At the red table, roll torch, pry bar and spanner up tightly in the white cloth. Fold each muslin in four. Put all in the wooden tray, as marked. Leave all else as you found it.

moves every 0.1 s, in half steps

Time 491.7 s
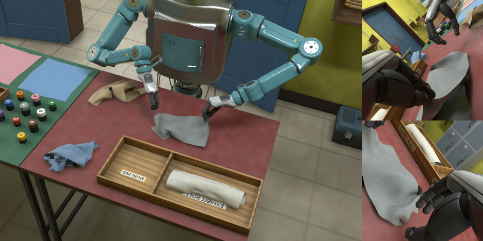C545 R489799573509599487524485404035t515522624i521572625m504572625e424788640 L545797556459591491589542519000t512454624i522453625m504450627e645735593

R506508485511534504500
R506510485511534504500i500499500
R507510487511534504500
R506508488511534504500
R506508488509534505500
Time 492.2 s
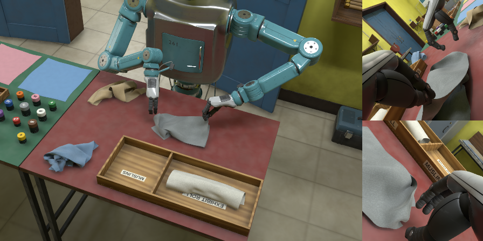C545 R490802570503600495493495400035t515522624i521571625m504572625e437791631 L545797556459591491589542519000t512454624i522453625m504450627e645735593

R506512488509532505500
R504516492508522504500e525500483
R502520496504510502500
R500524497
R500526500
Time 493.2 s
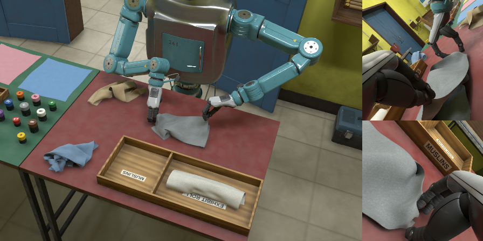C545 R491812568500600500477500403035t515522624i521571625m504572625e442793632 L545797556459591491589542519000t512454624i522453625m504450627e645735593

hold
hold
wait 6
Rt500502500i500498500m500499500
R503502500500502500500t501506499i500496499m500498499
R506502501t500505500i500496500m500495500
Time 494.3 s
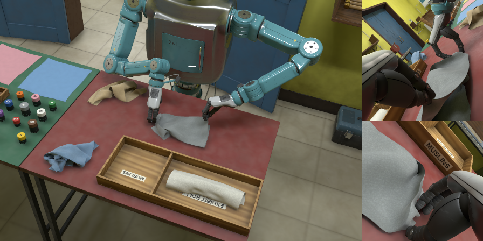C545 R491813568500600500476500403029t515525624i521568625m504570625e442794632 L545797556459591491589542519000t512454624i522453625m504450627e645735593

R507502499t500503500i500498500m500499500
Rt500506499i500496500m500498500
R503502500t500502500i500498500m500497500
R503502500t500503500i500498500m500498500
Rt501507498i499495498m500496499
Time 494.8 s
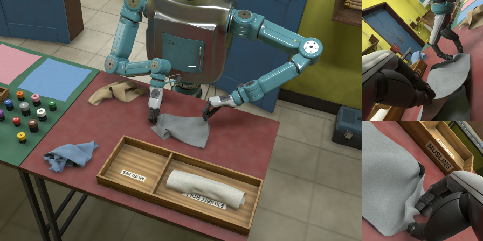C545 R492813568500600500476500403021t515530624i521565625m504566625e443794631 L545797556459591491589542519000t512454624i522453625m504450627e645735593

Rt501513497i499492498m500495499
Rt501510497m500496499
Rt500505499i500497500
Rt500499500m500499500
Rt499496502i500501501
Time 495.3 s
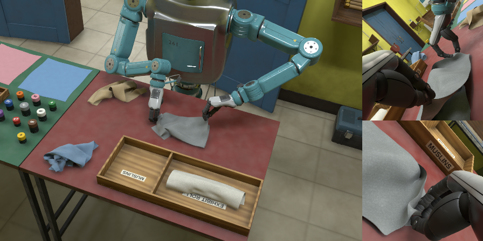C545 R492813568500600500476500403006t516539622i520558624m504562624e443794631 L545797556459591491589542519000t512454624i522453625m504450627e645735593

Ri500502501m500500501
Rt499496502i500502501m500501501
Rt500496501i501503501
Rt500496501i501503501
R501500502t500498501i500501501m500498500
Rt500503500m500499500
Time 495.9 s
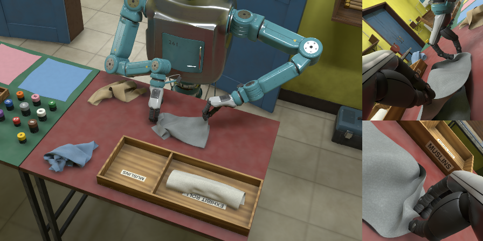C545 R492813568500600500476500403013t515533624i521560625m504562625e443794631 L545797556459591491589542519000t512454624i522453625m504450627e645735593

Rt501508498i500496499m500498499
Rt501510497i500494498m500497499
Rt500508497
Rt500508497i500495498m500497499
hold
Rt501506498i500495498
hold
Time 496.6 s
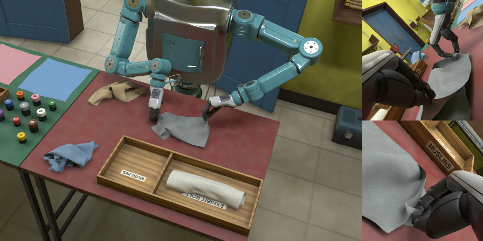C545 R492813568500600500476500403000t516543622i521556624m504557623e443794632 L545797556459591491589542519000t512454624i522453625m504450627e645735593

Rm500499500
R501500502t500506498
hold
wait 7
R500494500499498498500 L500496500500498500500
R498486501498494494500 L499492498
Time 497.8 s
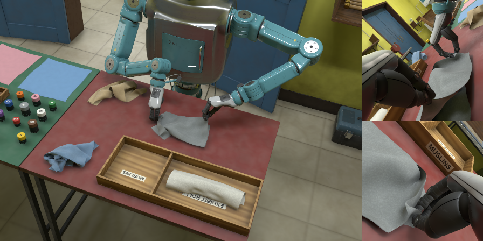C545 R493812568501600500477500403000t516543622i521556624m504557623e443794632 L545797556459591491588542520000t512454624i522453625m504450627e645735593

R496480501498492491500t501506498 L499490498500498497500
R496478501498490491500 L497488500501496494500
R496474501497488490500i499494498m500499500 L497486500
R496472501498488488500 L497484497500496497500
R497470503498490488500 L497482497502496496500
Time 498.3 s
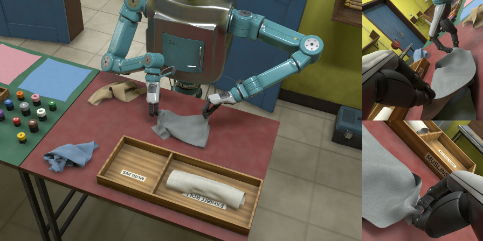C545 R492805569511599498487500401000t515543622i521556624m504556623e439793633 L545793556462592490589539523000t512454624i522453625m504450627e645732592

R497466503497488490500t501507498 L497478497505494496500
R495460504497488490500e478488495 L501474494512492496500
R495454504497488490500 L501470492520490496500
R497450503497488490500i500493498m500499500 L501466492524488498500
R497448503497488490500 L501464492524488498500
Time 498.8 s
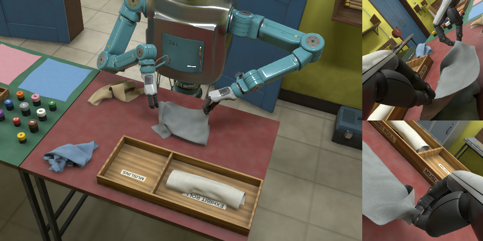C545 R491794570520598497498497400000t515544622i521556624m504555623e435790631 L545785555465594501588532536000t513454624i522452625m504450627e645730592

R497446503497488490500 L501462492523488497500
R495446504497486490500t501508497i499492498 L500464490522490498500
R495446504497486490500 L500464490523490500500
R497446503497488490500m500499500 L501464492524488498500
R497446503497488490500i499492497 L501462492524488498500
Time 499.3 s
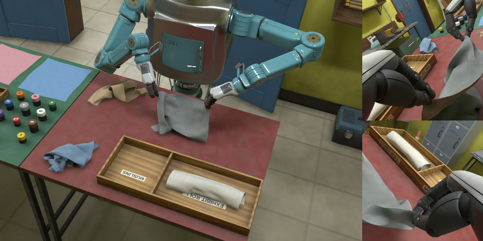C545 R491779571530595497509494401000t515543622i521556625m504554623e432787627 L545776553466592518584521551000t512454624i522452625m504450627e644727591

R497446503497488490500 L501460494523490497500
R498446504498490491500m500499500e483468475 L501458494519490498500
R500444503502494493500t502508497e474454467 L502454496514492499500
R498442501503498495500e473446463 L503450497512492498500
R501442502505500496500e474444462 L504446499510494497500
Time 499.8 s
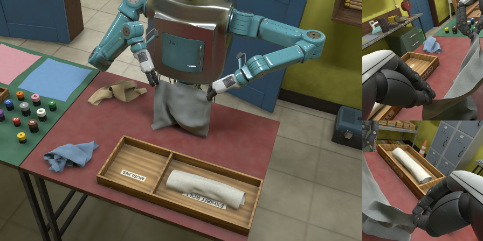C545 R491764571536593499515493401000t514544622i521556625m504554624e428777620 L546763552466589529579511560000t512454624i522452625m504450627e643724590

R500442503506500495500e471436464 L504444499510494497500
R500442503506500495500e465430469 L503444500509494498500
R500442503503500495500e464426475 L503444500509494498500
R500442503503500495500e466424481 L506444501509494498500
R503444503506500495500e475428484 L503446500509494498500
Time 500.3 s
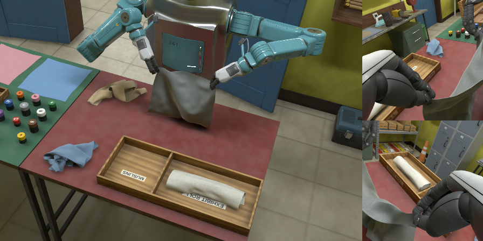C545 R491749572540592503514497401000t514544622i521556625m504553624e419759612 L547748552466588534576505565000t513454624i522452625m504450627e643720589

R503448503506500495500e483436488 L503450500507494497500
R500454503 L503456500507494497500
R498464501502500496500 L503466500506496498500
R500478500 L502480499
hold
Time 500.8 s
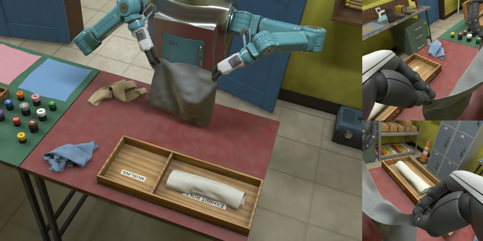C545 R491739573542590506514499401000t514544622i521556625m504553624e417748609 L548739553466587537574500567000t513454624i522452625m504450627e641716588

hold
hold
hold
hold
hold
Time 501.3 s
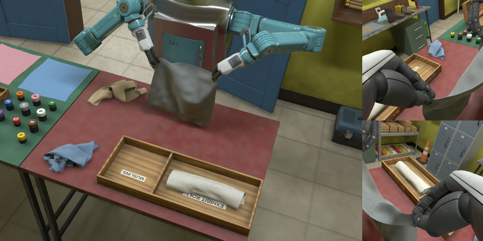C545 R491739573542590505514499401000t514544622i521556625m504553624e417748609 L548739552466587537574500567000t513454624i522452625m504450627e641716588

hold
hold
hold
hold
hold
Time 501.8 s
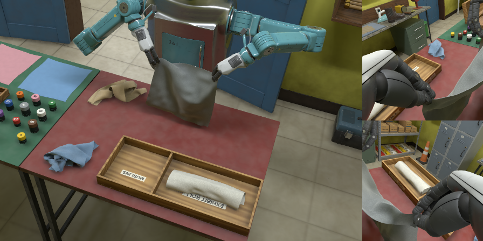C545 R491740573542590505514499401000t514544622i521556625m504553624e417748609 L548739552466587537574500567000t513454624i522452625m504450627e641716588

hold
hold
hold
hold
hold
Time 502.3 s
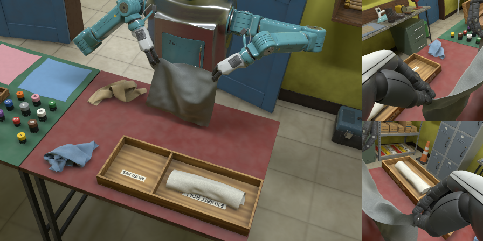C545 R491740573542590505514499401000t514544622i521556625m504553624e417748609 L548739552466587537574500567000t513454624i522452625m504450627e641716588

hold
hold
hold
hold
hold
hold
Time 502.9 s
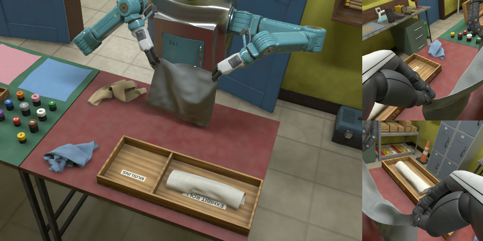C545 R491740573542590505514499401000t514544622i521556625m504553624e417748609 L548739552466587537574500567000t513454624i522452625m504450627e641716588

hold
hold
hold
hold
hold
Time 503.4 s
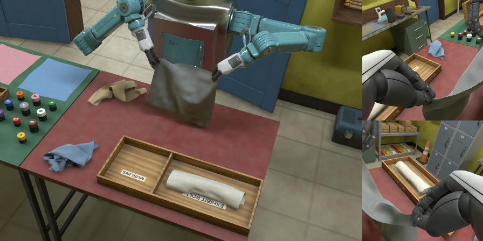C545 R491740573542590505514499401000t514544622i521556625m504553624e417748609 L548739552466587537574500567000t513454624i522452625m504450627e641716588

hold
hold
hold
hold
hold
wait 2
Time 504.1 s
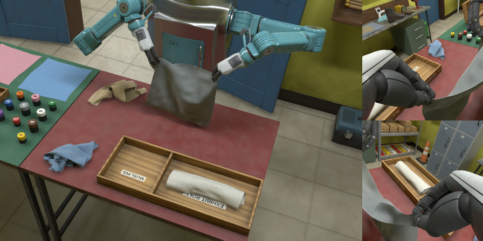C545 R491740573542590505514499401000t514544622i521556625m504553624e417748609 L548739552466587537574500567000t513454624i522452625m504450627e641716588

hold
hold
hold
hold
hold
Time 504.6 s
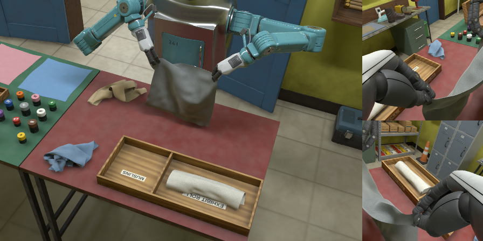C545 R491740573542590505514499401000t513544622i521556625m504553624e417748609 L548739552466587537574500567000t513454624i522452625m504450627e641716588

hold
hold
hold
hold
hold
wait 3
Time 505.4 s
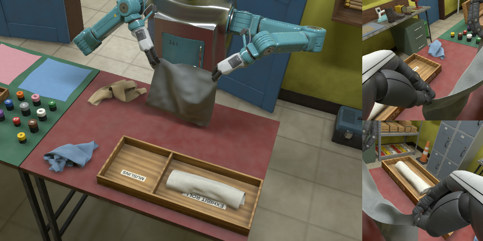C545 R491740573542590505514499401000t513544622i521556625m504553624e417748609 L548739552466587537574500567000t513454624i522452625m504450627e641716588

hold
hold
hold
hold
hold
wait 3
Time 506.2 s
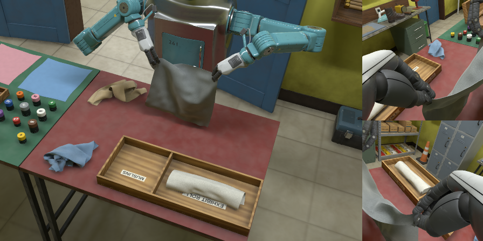C545 R491740573542590505514499401000t513544622i521556625m504553624e417748609 L548739552466587537574500567000t513454624i522452625m504450627e641716588

hold
hold
hold
hold
hold
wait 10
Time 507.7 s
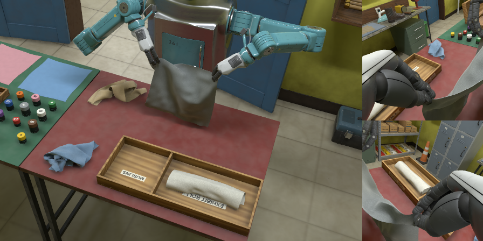C545 R491740573542590505514499401000t513544622i521556625m504553624e417748609 L548739552466587537574500567000t513454624i522452625m504450627e641716588

hold
hold
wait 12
R500500503e494492502 L503500503
R499502506501500502500e487488506 L504502505
R498502510e485486510 L508504507
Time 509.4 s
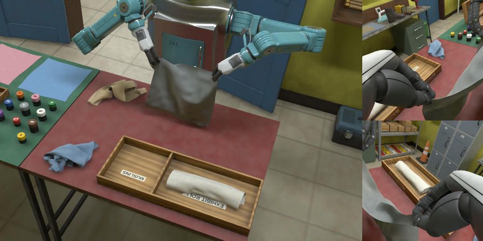C545 R491740574542591506514500401000t513544622i521556625m504553624e416747610 L548740553466587537574500567000t513454624i522452625m504450627e642717589

R496504511e484490513 L509504508
R496504511e488496510 L509504508
R498506510 L508506507
R497508505 L506510501502498499500
R494512499501502502500 L503512497
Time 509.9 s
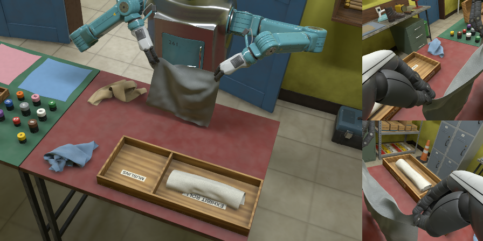C545 R490741576542591506514500401000t513544622i521556625m504553624e413746612 L550741554466587537574500568000t513454624i522452625m504450627e643719591

R492516493503504500500 L499516493503496497500
R494520489504504499500 L498518488504494499500
R494520487504504499500 L496520485504494499500
R495522484504506499500 L495522484503494497500
R493522482504506499500 L493524482503494497500
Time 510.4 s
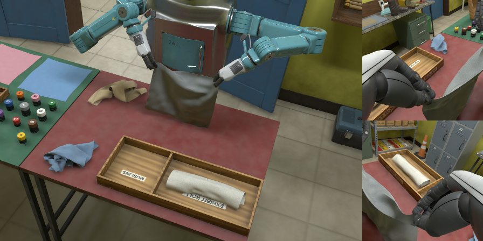C545 R489746573542590507510503401000t513544622i521556625m504553624e413749614 L549746552466586538571497571000t513454624i522452625m504450627e643719589

R492522481503506497500 L492522481504494499500
R492524478503506497500 L494524479504494499500
R492526478504504499500 L492524478503494497500e488490489
R491526476503502500500 L491526476503494497500
R490526475503504500500 L491526476
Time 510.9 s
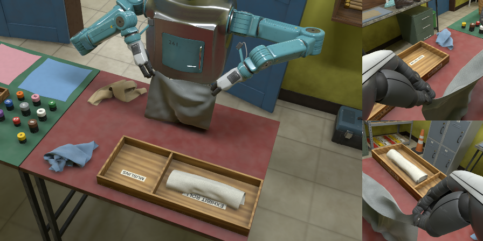C545 R487752568544590509506507400000t513544622i521556625m504553624e413753615 L547752546465585540567493574000t513454624i522452625m504450627e640718586

R490526475504504499500 L491526473503496497500
R491524473503504497500 L491526473503494497500
R490526475503504497500 L491526473504494499500
R491526476504504499500 L493526475504494499500
R490526475 L490526475503494497500
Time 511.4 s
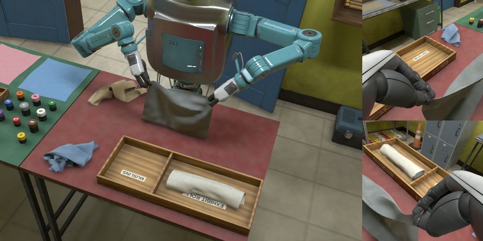C545 R484759561545589511503511401000t513544622i521556625m504553624e413756617 L545759539465584541564489576000t513454624i522452625m504450627e636718581

R491526473503502500500 L490526475502494499500
R490526475503504500500 L490526475502494499500
R490524475502504499500 L491524473502496499500
R490524475502504499500 L491524473502496499500
R490524472 L491524473
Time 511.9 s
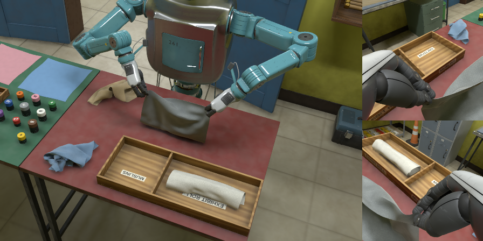C545 R482766554546588512500513401000t513544622i521556625m504553624e414759617 L543766532464584541560487579000t513454624i522452625m504450627e631718576

R491524473 L491524473500496500500
R491522473500502500500 L490522472
R490522472 L490522472499496498500
R489522473498502501500 L490522472e478500482
R490522475498502501500 L491522473500496500500e479500484
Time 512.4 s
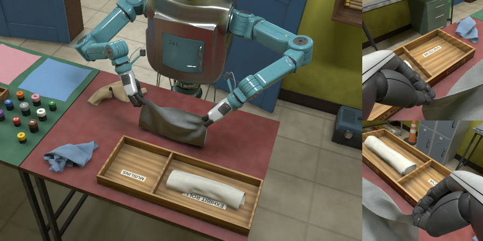C545 R479772547546588511499513401000t513544622i521556625m504553624e416761616 L540772525464584540558486580000t513454624i522452625m504450627e626720572

R491520476500502500500 L491520476500496500500
R492518478500502500500 L494518479
R493514482 L495516484
R497508490500502500500 L497508490
hold
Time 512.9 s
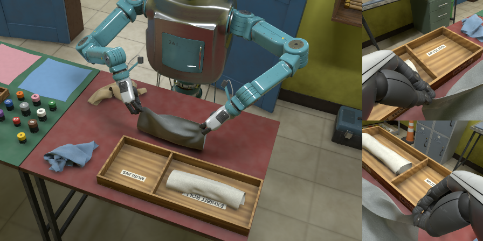C545 R477776542546588511498513401000t513544622i521556625m504553624e417761616 L538776520463584540557486581000t513454624i522452625m504450627e623721569

R500500500
hold
hold
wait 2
R497504497498498501500 L501502504497498500500
R494508492496496501500 L501502507496498501500
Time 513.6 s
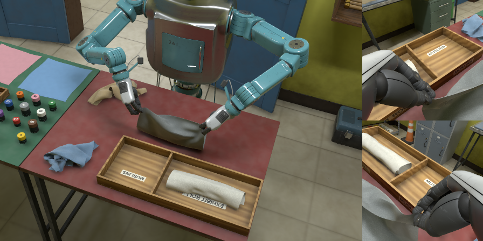C545 R477777541545588510498512401000t513544622i521556625m504553624e417762616 L538777520463584539556487582000t513454624i522452625m504450626e623721569

R488512489493494501500 L502502509494500502500
R487516487491494502500 L502504512493500503500
R490516490490492503500 L503508513490500503500
R492516496490492503500 L504508517490502503500
R495518507489494506500 L503510523487506500500
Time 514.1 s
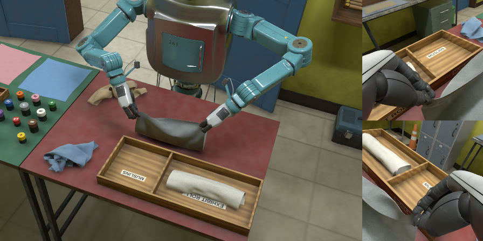C545 R474781539543590505504504400000t513544622i521556625m504553624e416764618 L539778524461586532557496582000t513454624i522452625m504450626e627722572

R500518516489494509500 L504514527484510500500
R504516525490492510500 L505516532483512498500
R508516529490492510500 L506518533483512498500
R507516531489494509500 L506518533483514498500
R507516531489494509500 L506518533483514498500e514502514
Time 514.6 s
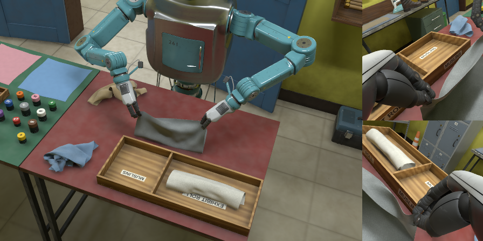C545 R475785545535594499510495401000t513545622i521556625m504553624e414767624 L541783532465591522566507575000t512454624i522452625m504450627e632723576

R507516531489494512500 L506520533483512498500
R507516531489492512500 L506518533483512498500
R507516531490492510500 L505520535483514498500t504484495m501509496
R505518529489494509500 L505520532483514498500
R504518527489494509500 L505522529484512500500
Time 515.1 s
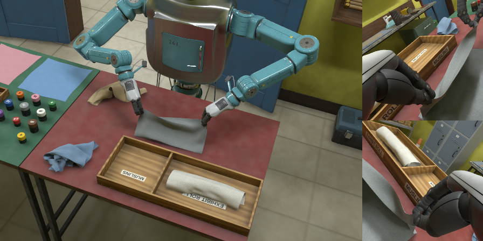C545 R476790553526596490517486403000t513545622i521556625m504554624e411769631 L542788540469594511575517564000t512454625i522452625m504449627e637725580

R504520525489494509500 L506524526483512501500t504484494
R506522523488494507500i500492497 L504526525484514503500
R505524522488494507500 L504526525485514504500
R505524522488494507500 L503526523485514504500
R504524520488496507500 L505526522483514504500
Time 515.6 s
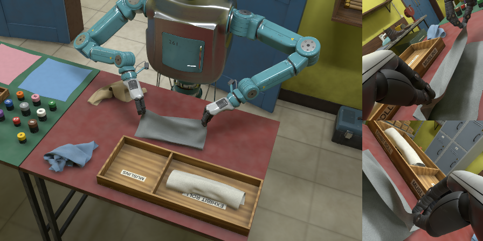C545 R477796559520596481524476406000t514544622i522556625m504554624e409773638 L543795546467594501581528552000t512454624i522452625m504449627e640729584

R504524520487496506500 L505526522483512504500
R505524522487496506500 L505526522484512505500
R505526522488494507500 L505526519485514504500
R504524520488494507500 L505528519484514503500
R502524519486496508500e495510529 L504528520483514504500
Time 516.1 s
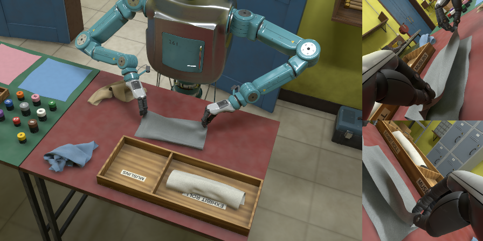C545 R478802564515594470530467410000t514544622i522556625m504554624e409777647 L544802551463592491585538537000t512454624i522452625m504449627e642733587

R504524520487496506500 L504526520485512504500
R503522516490496503500 L504522515490510503500
R503522513493496501500 L503522513494508502500
R500520510496496501500 L502520512497506500500
R500518510496496501500 L502518509500504500500
